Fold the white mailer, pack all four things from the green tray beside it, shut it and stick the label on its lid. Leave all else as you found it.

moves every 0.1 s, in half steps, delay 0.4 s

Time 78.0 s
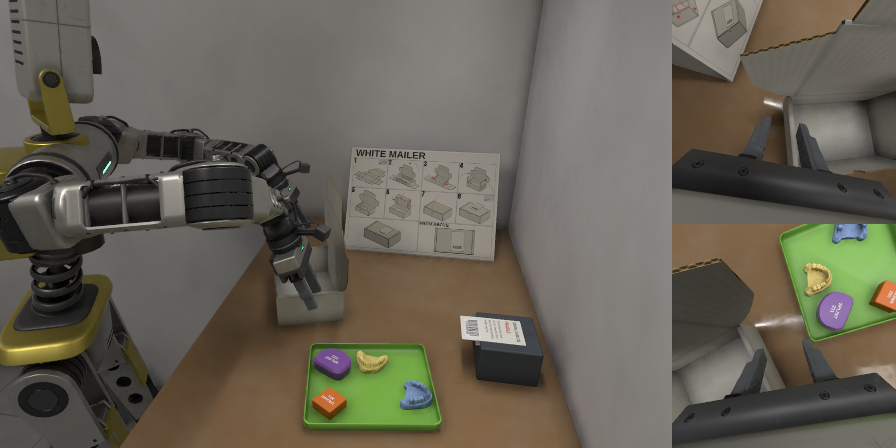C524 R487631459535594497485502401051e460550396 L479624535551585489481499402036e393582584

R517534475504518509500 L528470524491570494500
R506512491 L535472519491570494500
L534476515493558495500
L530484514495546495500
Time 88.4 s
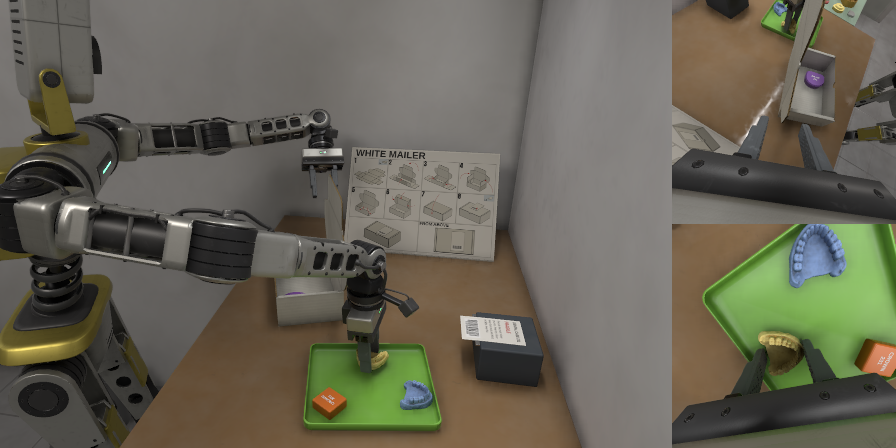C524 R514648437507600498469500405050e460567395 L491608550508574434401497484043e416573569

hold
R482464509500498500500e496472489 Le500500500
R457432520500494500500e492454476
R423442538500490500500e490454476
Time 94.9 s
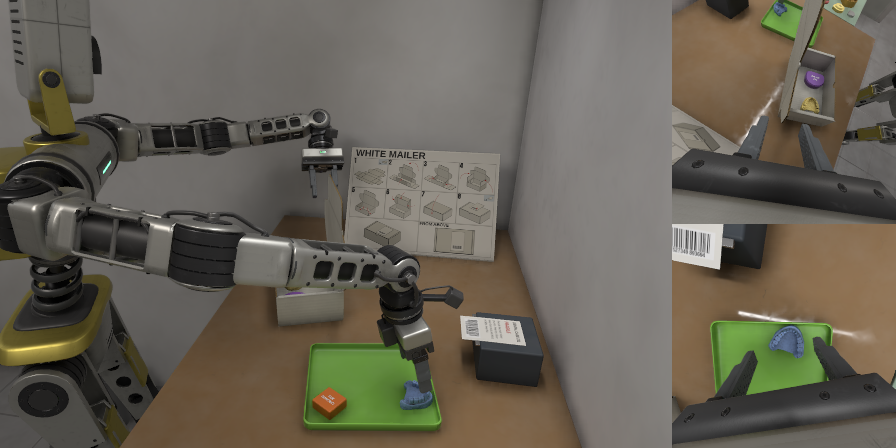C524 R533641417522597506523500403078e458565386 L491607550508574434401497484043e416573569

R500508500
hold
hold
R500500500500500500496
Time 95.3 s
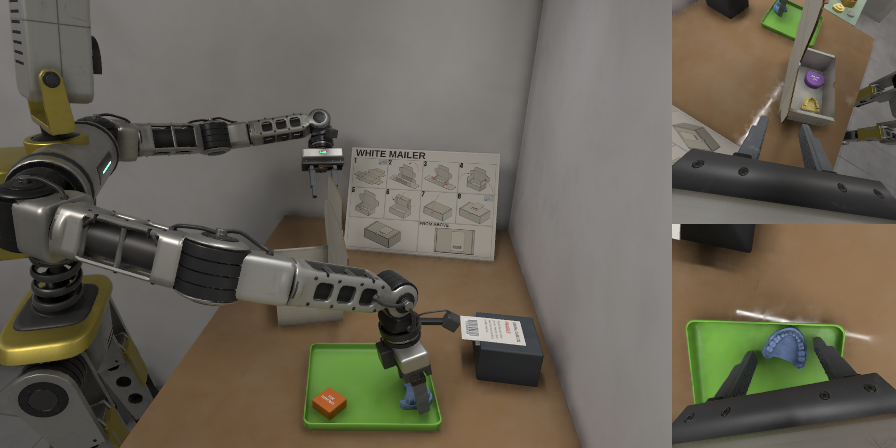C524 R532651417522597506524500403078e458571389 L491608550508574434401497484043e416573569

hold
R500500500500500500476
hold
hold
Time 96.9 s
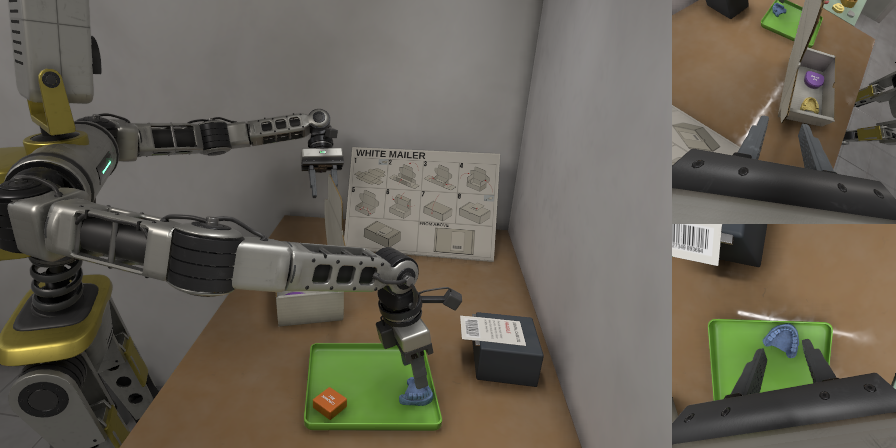C524 R532640417522597505524500403050e458565385 L491607550508574434401497484043e416573569

R510538514
R503548505
R498544498
R500534500
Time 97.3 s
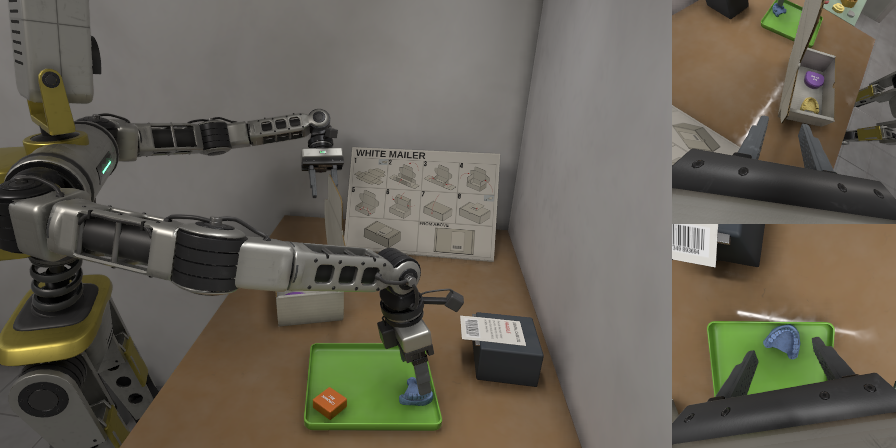C524 R533642418520598504521500402076e458566387 L491607550508575434401497484043e416573569

R502518502
hold
hold
R500500500500502500495
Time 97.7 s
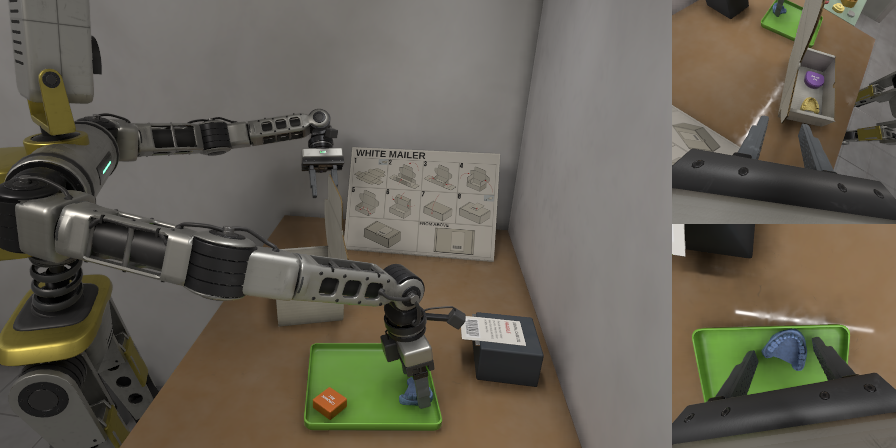C524 R534651419519598504518500402076e459572394 L491607550508575434401497484043e416573570

hold
hold
hold
R500500500500498500478
hold
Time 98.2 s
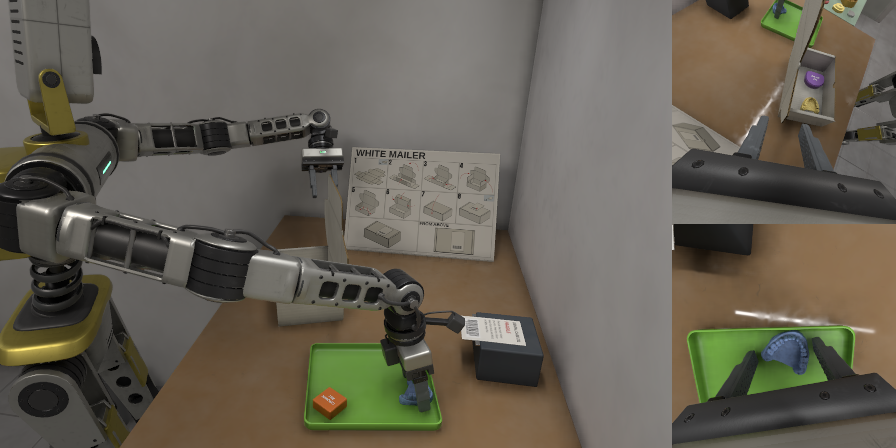C524 R534652419519598503518500402071e459574395 L491607550508574434401497484043e416573569

R500500500500500500500
hold
hold
hold
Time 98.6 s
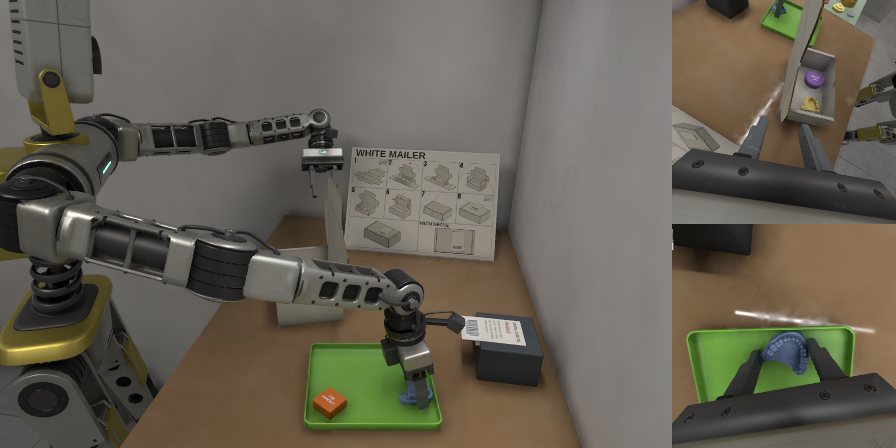C524 R534652419519598503518500402063e459574395 L491607550508574434401497484043e416573569

hold
R498492500
R498484500
R498470500
R498462500
R502452498
R502452498
R502470500
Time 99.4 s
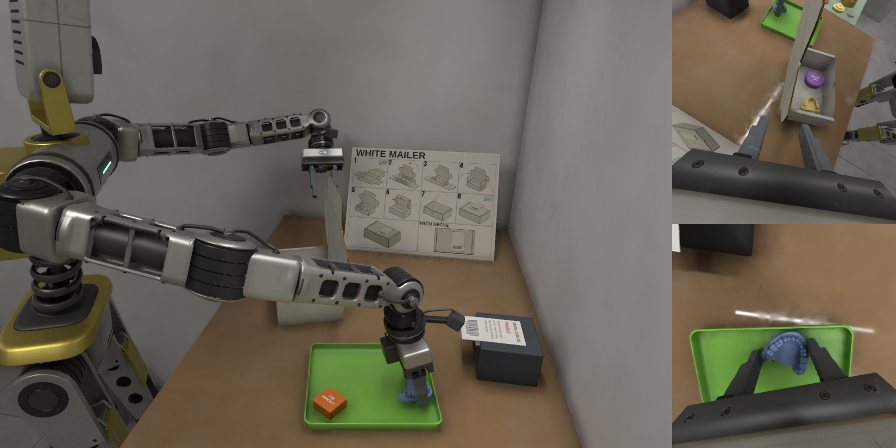C524 R534651419519598503518500402063e459573394 L491608550508574434401497484043e416573569

hold
R500500502
hold
R498492502e500488498
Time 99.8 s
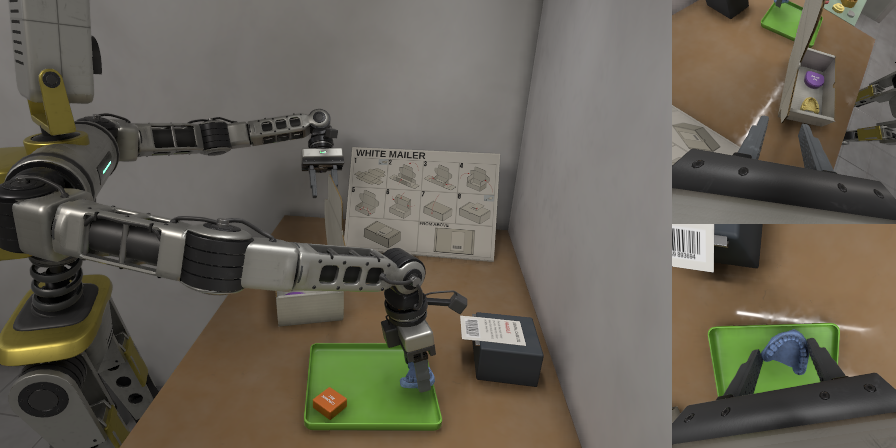C524 R534641419519598503518500402063e459568391 L491607550508574434401497484043e416573569

R486464510e497468483
R467438522e490454466 Le500500500
R437450541e486452459
R410478558500502502500e485464462
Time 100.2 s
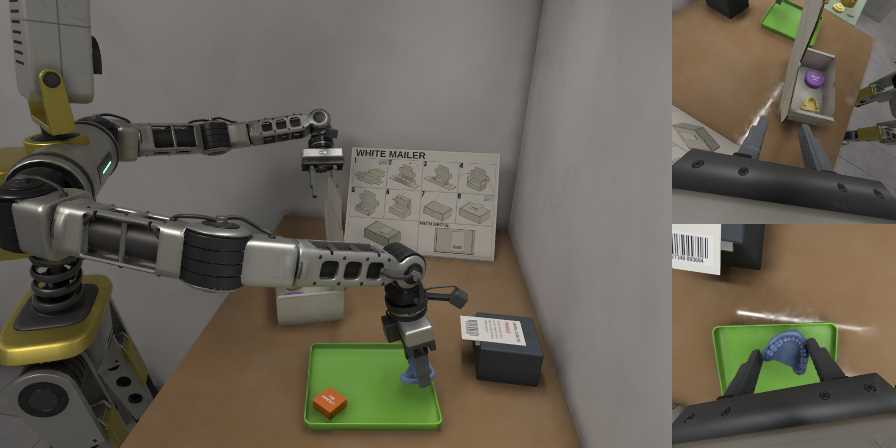C524 R534640419519598503518500402063e459567391 L491608550508574434401497484043e416573569

R398494566
R395498570
R395498572500502500500
R399500572
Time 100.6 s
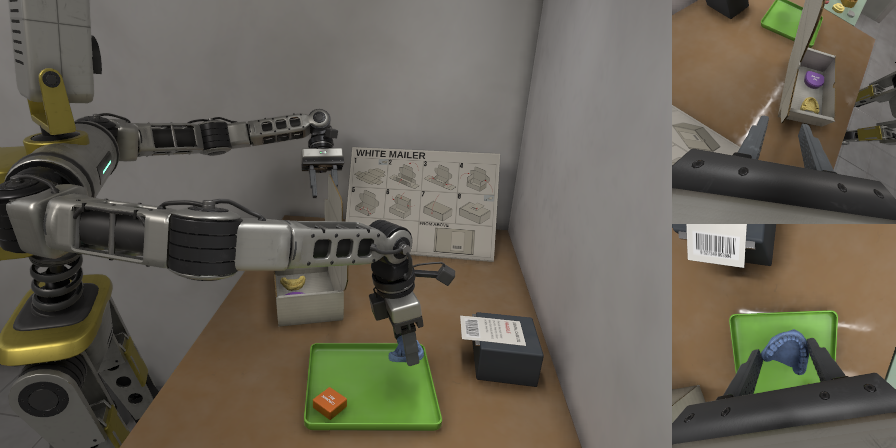C524 R527631424519598503518500402063e457559385 L491607550508574434401497484043e416572569

R411500583e512486533
R425502596502502502500e521490559
R450506611e527500584
R473508619e526506607
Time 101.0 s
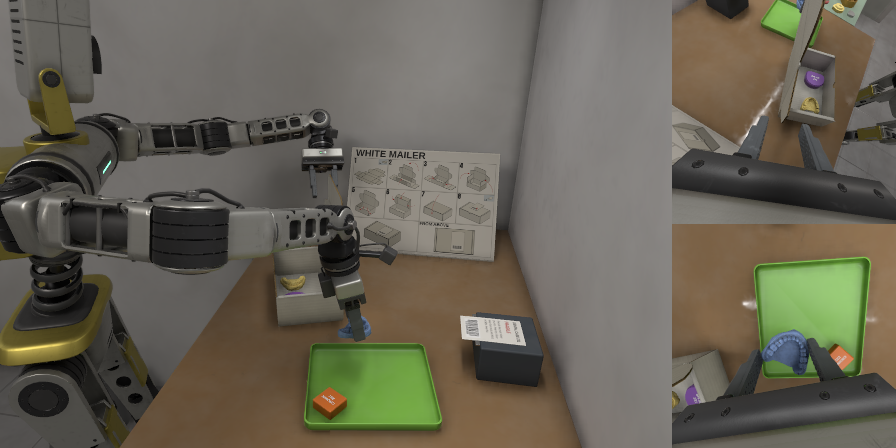C524 R504630439519598503516500401063e455554380 L491608550508574434401497484043e416572569

R489510624500502500500
R494508625
R497510624500502500500
R499508624e488522618
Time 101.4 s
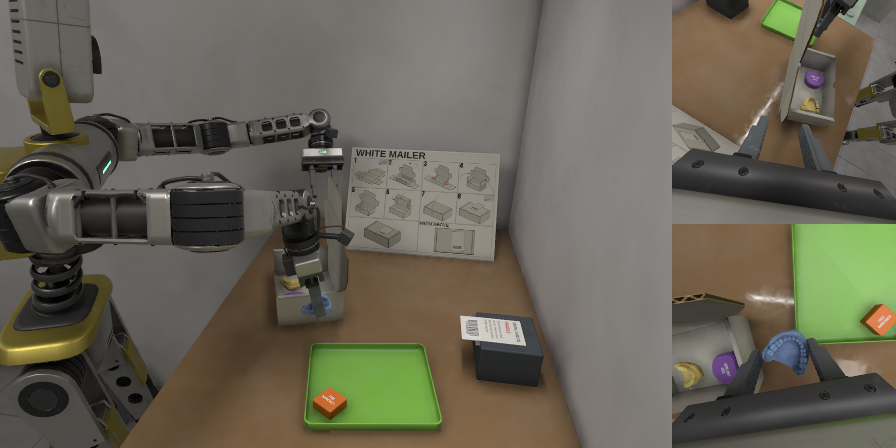C524 R488630459519598503515500401063e459553392 L491607550508575434401497484043e416573569

R499508624502502498500e477520622
R498514616502502498500
R501542571
R504572523
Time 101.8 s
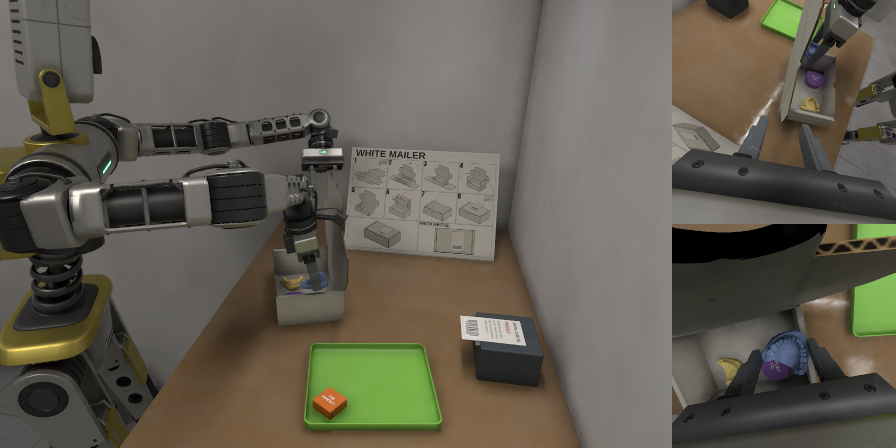C524 R487633486519598502514499401063e462557418 L491607550508575434401497484043e416573570

R506576499
R504564499
R502544498
R502526498
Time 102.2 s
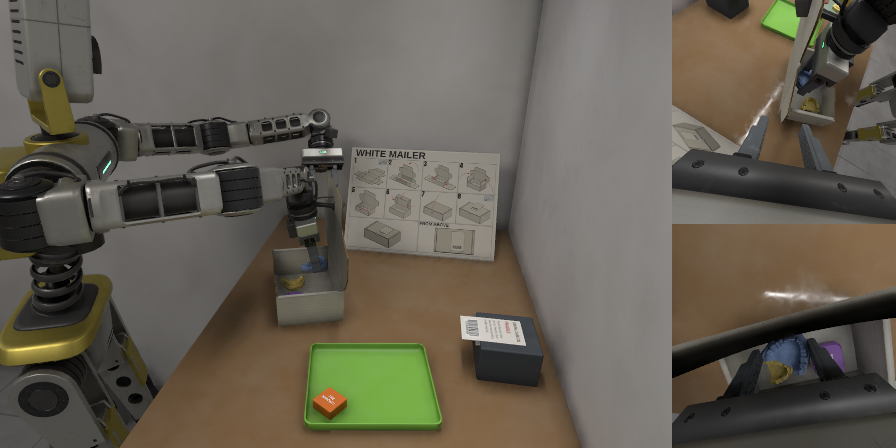C524 R486637509518598502512500401063e456564441 L491607550508574434401497484043e416573570

R500512498
R500504500
hold
hold
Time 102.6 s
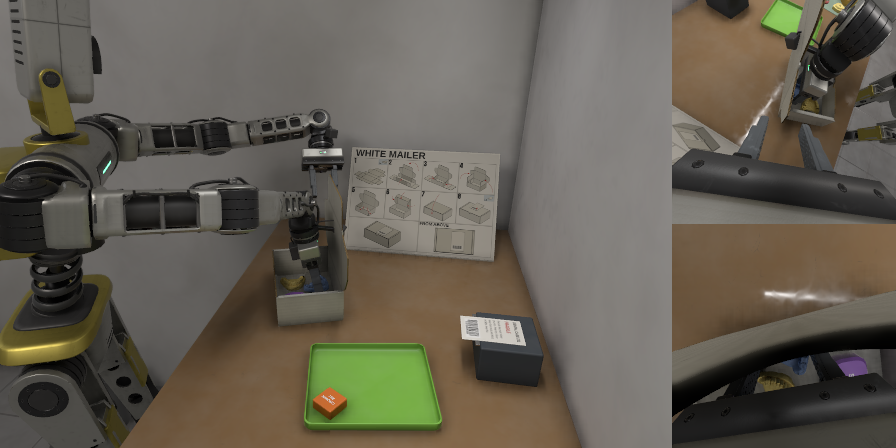C524 R487651509519598502512500401063e454573444 L491608550508574434401497484043e416573569

R500500500500500500510
R500500500500500500509
hold
hold
R500478500
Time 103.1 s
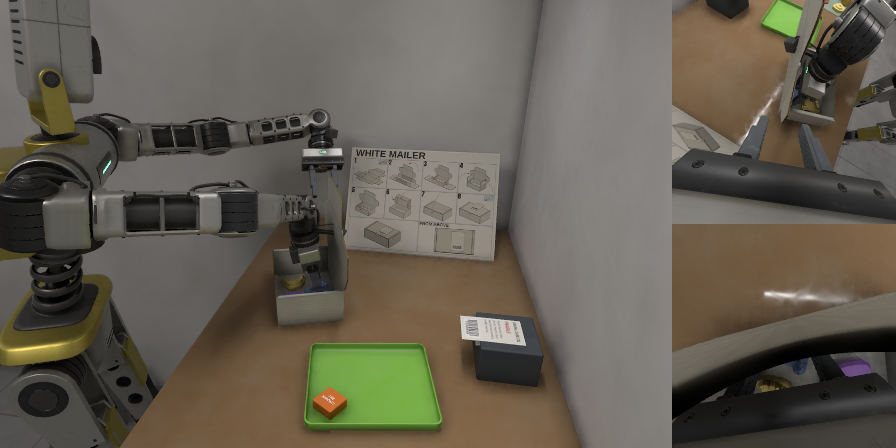C524 R487653509519598502513500401063e453574444 L491607550508574434401497484043e416573569

R498438500e512456488
R496408499e515436485
R496398499e512434482
R499422471500508500497
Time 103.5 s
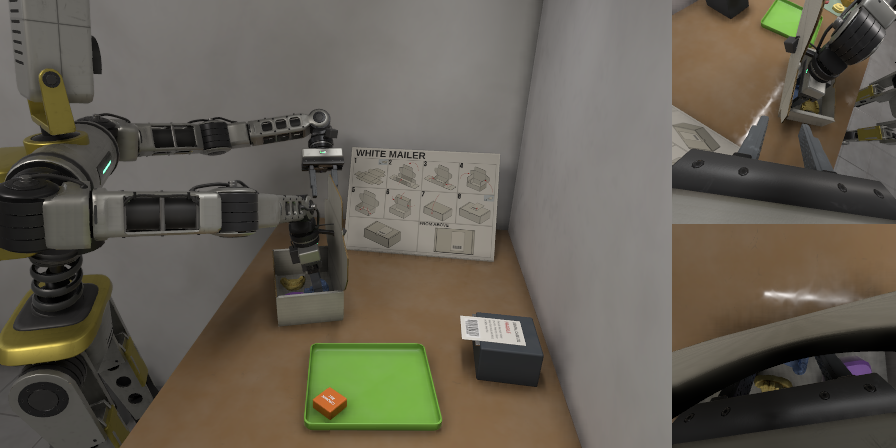C524 R487653509519598502513500401072e453574444 L491607550508574434401497484043e416573569

R502464423500520500500
R503496387498528500500
R503504376498530500500e520476394
R503506378500530500497e512476396
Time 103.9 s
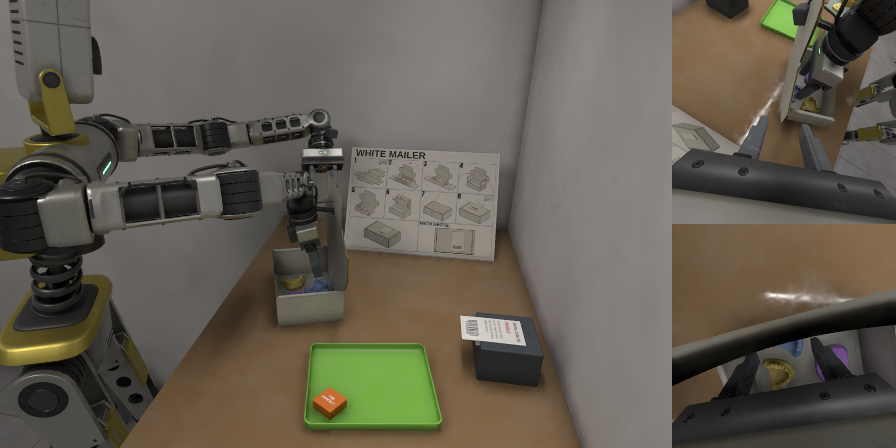C524 R486636509519598503513500401072e456562441 L491607550508574434401497484043e416573569

R502504380500530500500
R503504378498530500500
R505506377498530500500
R507506379498532500495e483492405
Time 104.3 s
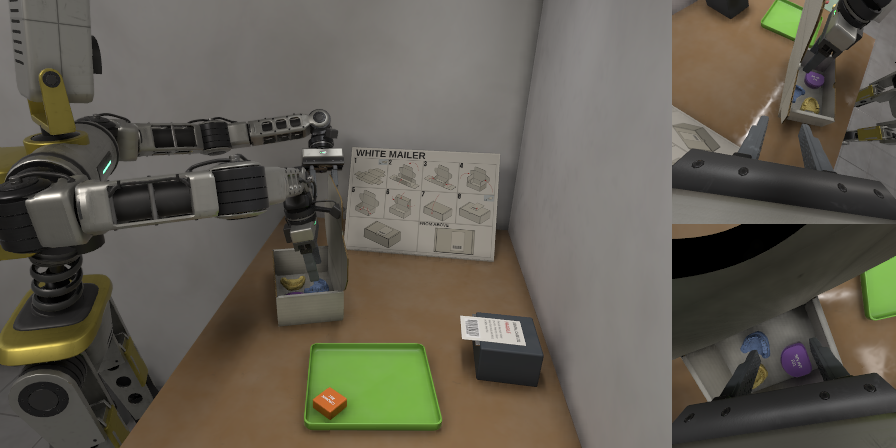C524 R487631488520598499495500400069e461556422 L491608550508574434401497484043e416573569

R511504380498532500500e476488410
R515502381498530500500e472494413
R521504382500530500500e467502416
R524504383500530500496e464506422
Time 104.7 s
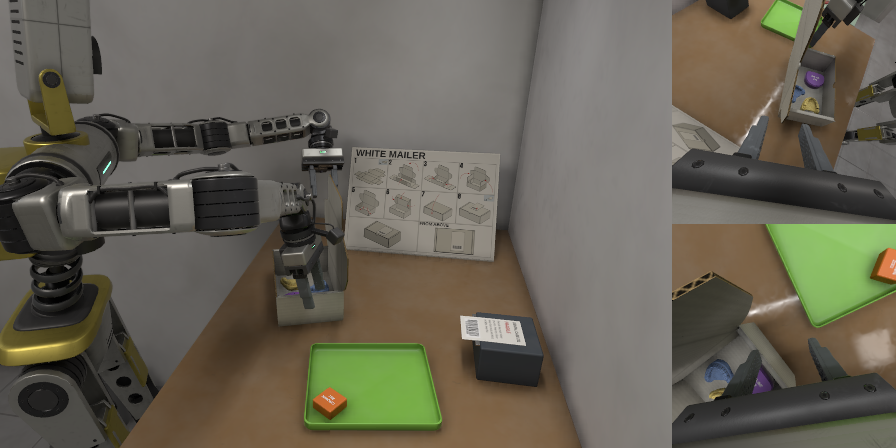C524 R487632462520598494472500404066e461553399 L491607550508574434401497484043e416573569

R524506383498530500500e463508430
R522516396498526498500e467506447
R518534418498522498500
R512534447498514500500
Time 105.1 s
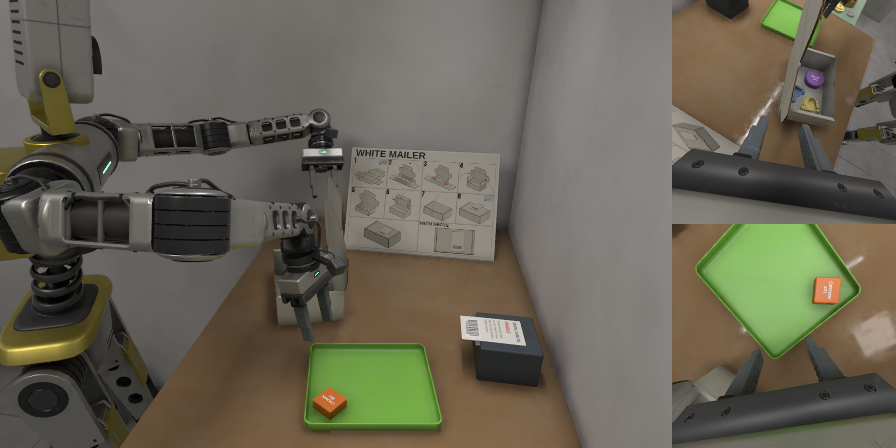C524 R490633436519598490451500413061e455552380 L491607550508574434401497484043e416573570

R504518476
R501504496
hold
hold
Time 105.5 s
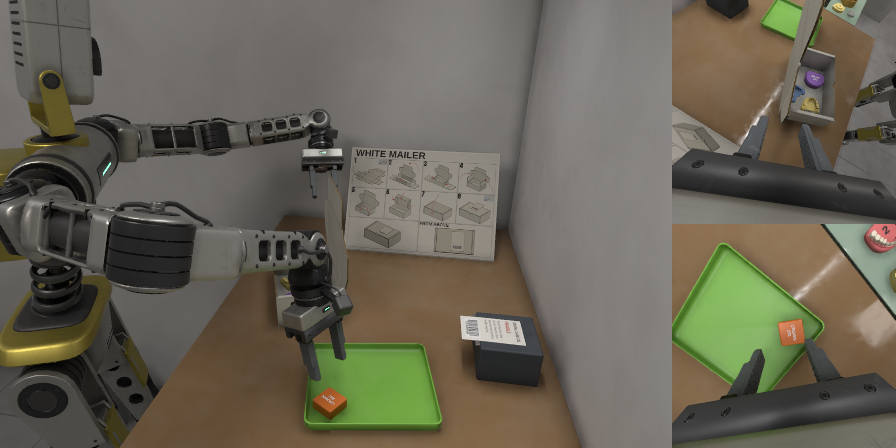C524 R495637414517597486435500424057e448554368 L491608550508574434401497484043e416573570

R500524498500504500500
R500546498500506500500
R500554500
R500548500
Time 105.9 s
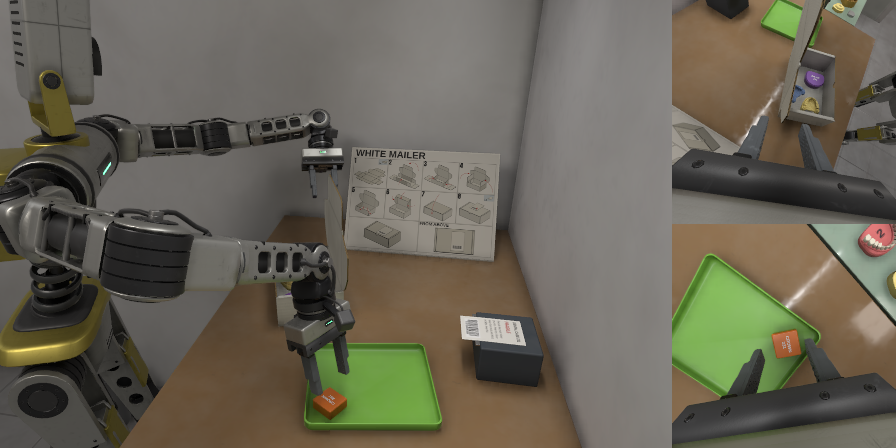C524 R496639411516597485433500426057e447555367 L491607550508574434401497484043e416573570

R500534500
R500520500
hold
hold
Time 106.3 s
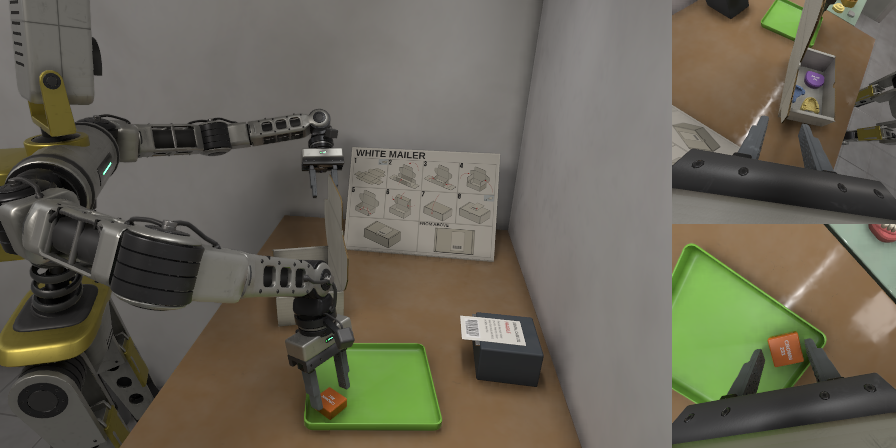C524 R496648411516597484431499428057e449559369 L491608550508574434401497484043e416573570

R500500500500500500495
hold
R500500500500500500487
hold
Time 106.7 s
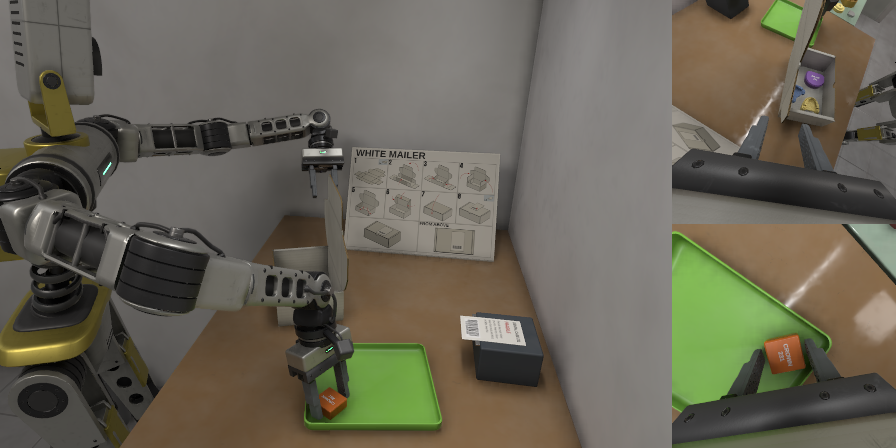C524 R496652411516597484431500428057e450562370 L491608550508574434401497484043e416573570

hold
hold
R500498500500500500494
R500488500
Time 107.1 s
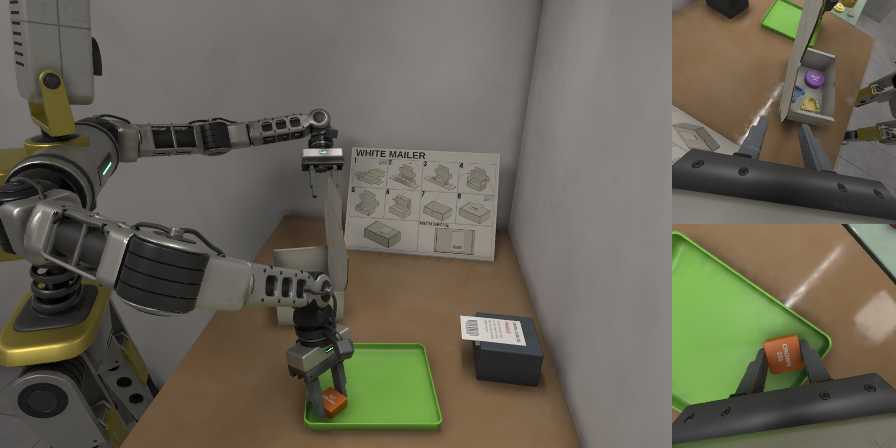C524 R496652411516597484431500428043e450562370 L491607550508574434401497484043e416573570

R500474500
R500450500e490470488
R500434500
R500452500
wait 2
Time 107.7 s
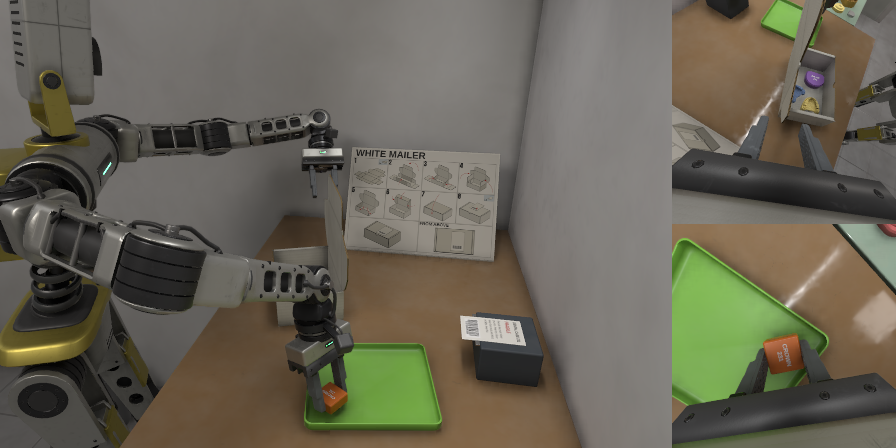C524 R495648411516597484431500428043e449560369 L491608550508574434401497484043e416573570

hold
R496464522500492500500
R491434549500484500500
R481446588500472500500
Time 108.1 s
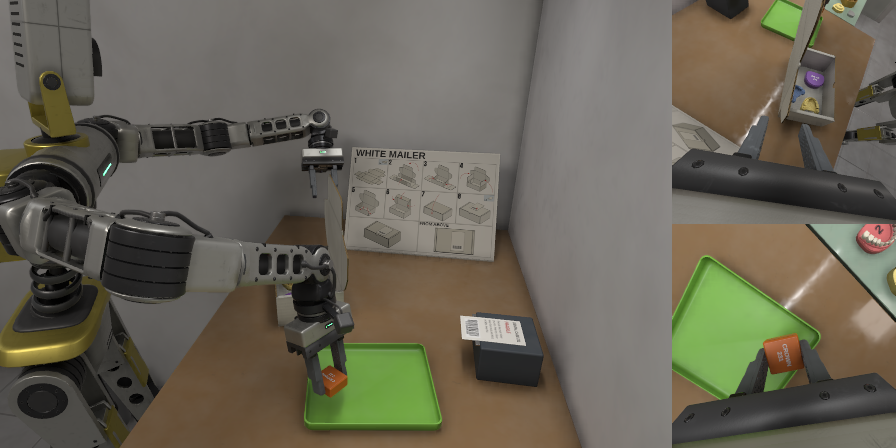C524 R496640410516597484431500428043e447556367 L491607550508574434401497484043e416573570

R476478617500460500500e536484558
R475494632500454500500e542486577
R478498634500454500500e540490587
R484502635502454500500e537504595
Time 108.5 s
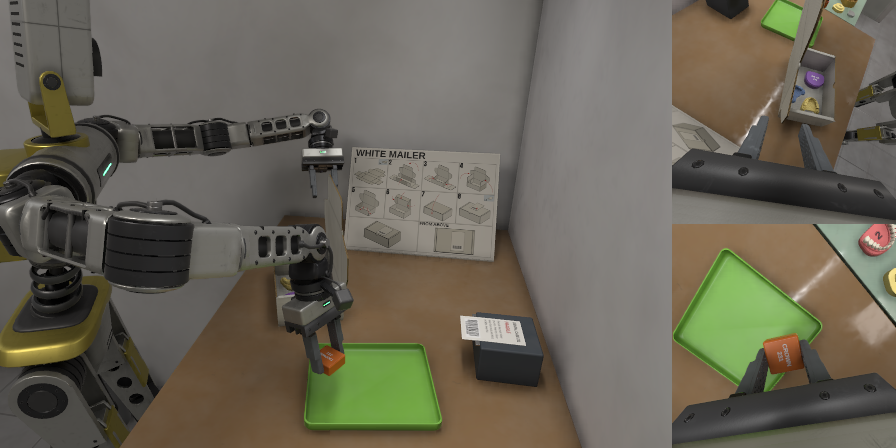C524 R494631418518597486437500422043e448553368 L491607550508574434401497484043e416573570

R493502635502454500500e530506597
R503502635502456500500e523510602
R509504636500456500500e516516609
R511504636500456500500e508522609
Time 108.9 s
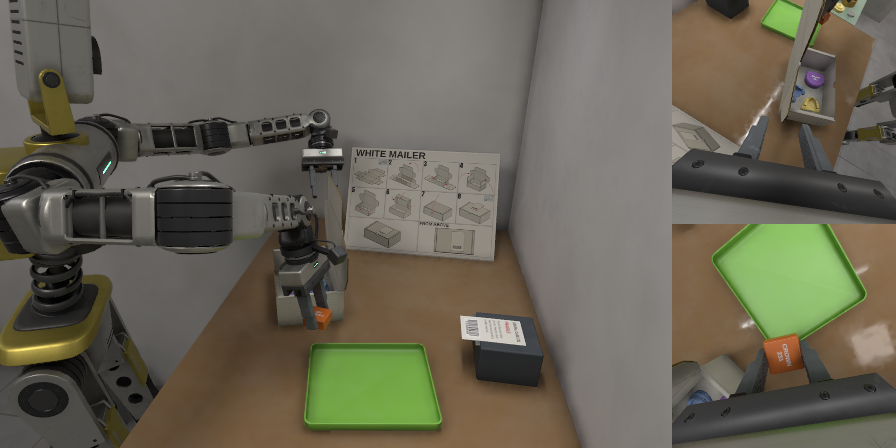C524 R489630446521597492467499406043e456550384 L491608550508575434401497484043e416573569

R511512626502458498500e501528604
R510546577502474498500e497538569
R507580526
R506590499
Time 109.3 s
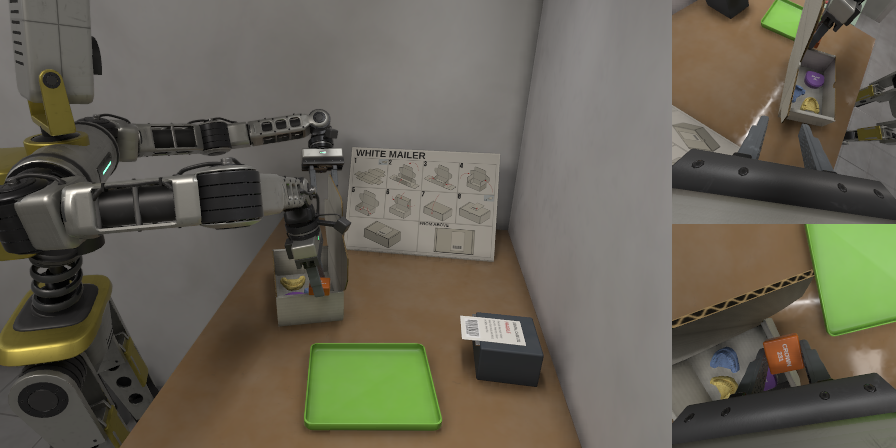C524 R490631476522598499500499400043e462553407 L491608550508575434401497484043e416573570

R503578496
R500552498
R500528498
R500512498
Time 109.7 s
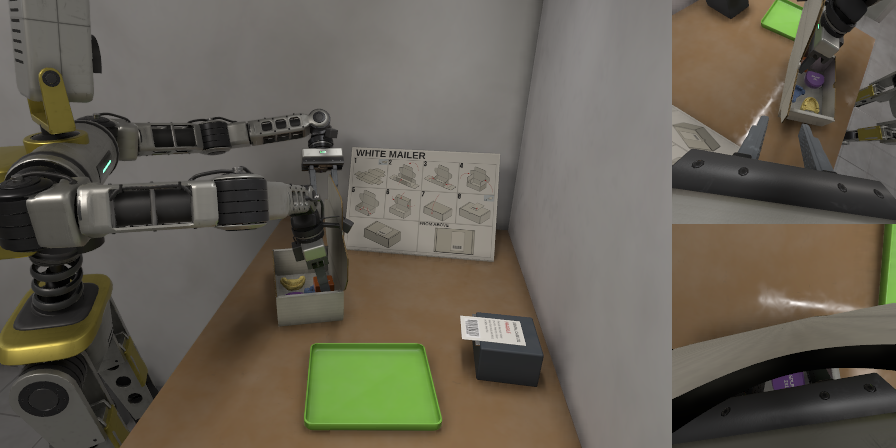C524 R491643490522598503516500401043e461561423 L491608550508575434401497484043e416572570

hold
hold
R500502500500500500510
R500502500500500500509
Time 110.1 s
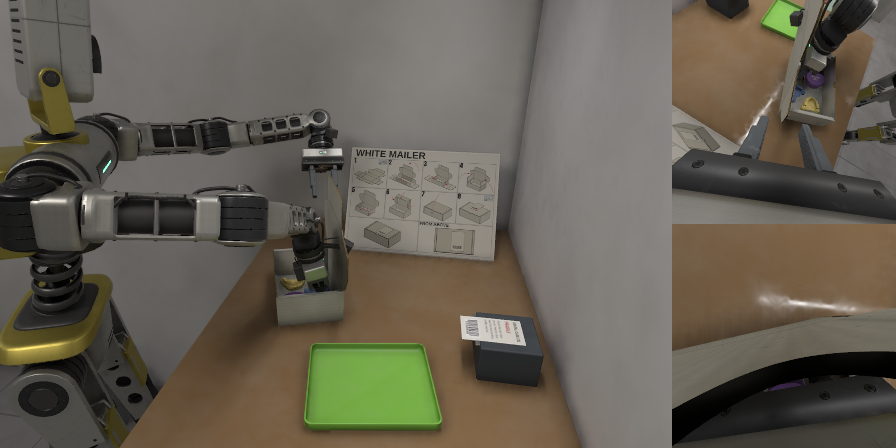C524 R492652489522597504515500401043e461569424 L491608550508574434401497484043e416572569

R500494500
R498458500e504468491
R498420500e507448487
R498400498e504440480 Le502500500
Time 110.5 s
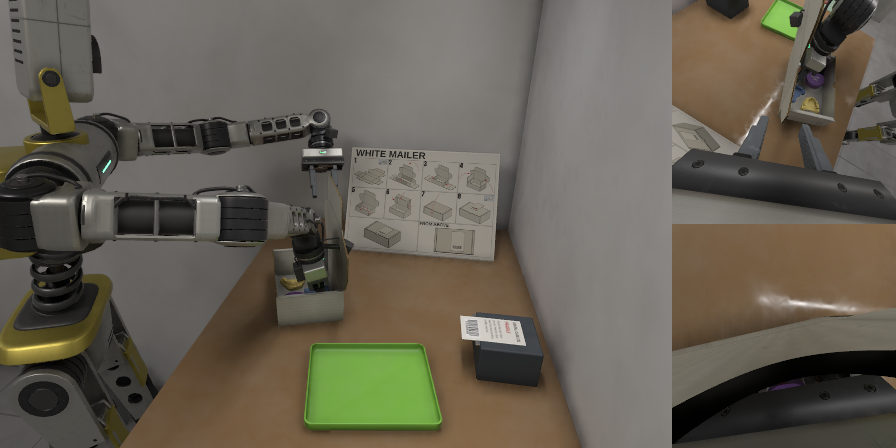C524 R492653489522597503515500401053e461569425 L491608550508574434401497484043e416572569

R497400495500494500497e503444476
R499414473500470500500e502448447
R501430451502446500500
R502440437504434501500
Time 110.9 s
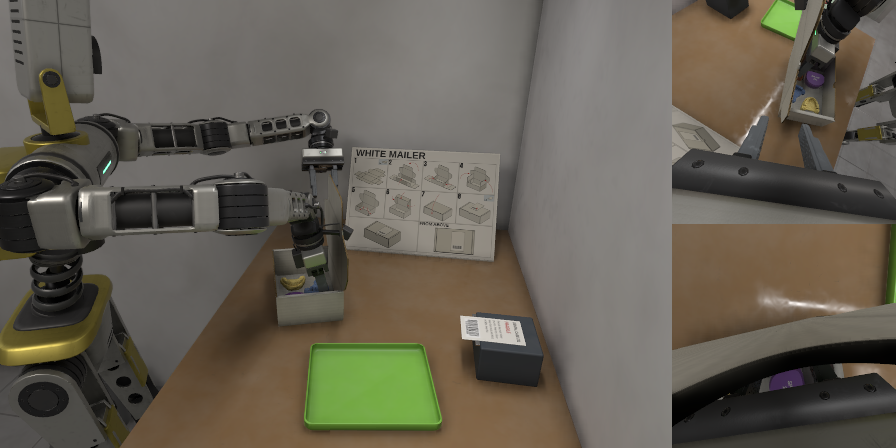C524 R491641489523597504515500401052e461563423 L491607550508574434401497484043e416573569

R502440437504430501496
R501442439502430500500
R505442444502430500500
R511450451502430500500e484492444
